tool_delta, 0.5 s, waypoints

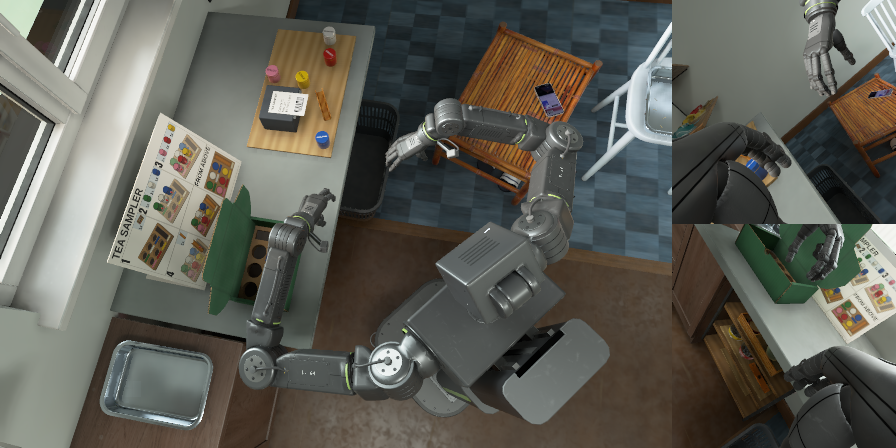R 86 1164 536, 0 100 0, -97 0 -24, 81, tips 13 -10 103, 18 89 104, 3 90 105, -11 90 102, -24 88 86. L -139 1130 390, 19 96 19, -31 24 -92, 55, tips 12 -5 105, 20 -73 105, 5 -73 105, -9 -34 55, -18 -33 50. Base. Camera 2095, -10 95 30, 99 10 0

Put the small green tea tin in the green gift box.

Rt500500500i500500500m500500500r500500500l500500500 L647546603525509564501t500500500i500500500m500500500r500500499l500500500 B500500500
